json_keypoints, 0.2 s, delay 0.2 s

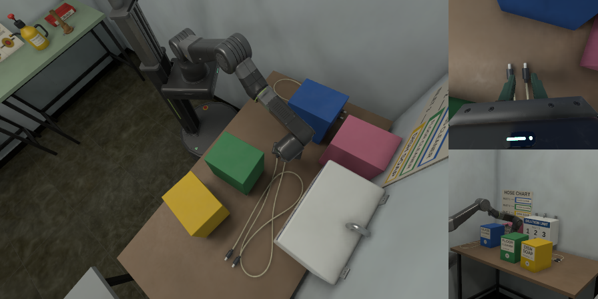R 580 -450 67, 6 34 -94, 98 -17 0, 30. Base. Camera 508 -836 946, -21 39 -90, 97 15 -17
{"arm": {"points": [573.1, -490.9, 179.4, 555.2, -445.8, 66.8, 604.4, -454.4, 66.6]}, "base": [0.0, 0.0, 0.000]}

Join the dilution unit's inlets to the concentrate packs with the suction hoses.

{"arm": {"points": [575.9, -496.8, 155.3, 559.0, -451.9, 42.5, 608.1, -461.3, 42.5]}}
